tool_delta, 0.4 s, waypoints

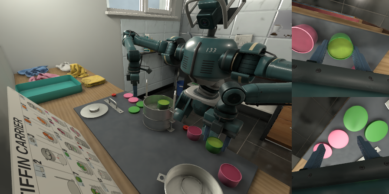R -61 357 741, 0 100 0, 13 0 -99, 77. L 266 392 379, 0 100 0, 67 0 -74, 57. Base. Camera 433, 1 47 88, 100 -1 0

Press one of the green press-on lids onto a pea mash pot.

R500500500 L501498485500500500489 B500500500
